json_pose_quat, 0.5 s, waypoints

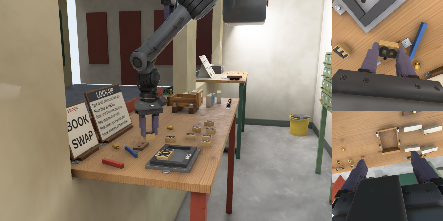R 447 -294 551, 0 0 -100, 0 -100 0, 94. L 314 448 71, 0 1 -100, 72 69 1, 37. Base. Camera -73 1505 395, 28 -94 -21, -96 -29 -1
{"right": {"position": [0.447, -0.294, 0.551], "rotation": [0.000, -1.000, 0.000, 0.000], "gripper": 0.094}, "left": {"position": [0.314, 0.448, 0.071], "rotation": [0.001, 0.394, 0.919, 0.003], "gripper": 0.037}, "base": [0.000, 0.000, 0.000]}

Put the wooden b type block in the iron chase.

{"right": {"position": [0.446, -0.294, 0.550]}, "left": {"position": [0.220, 0.491, 0.070], "rotation": [0.002, 0.688, 0.725, 0.001], "gripper": 0.000}}
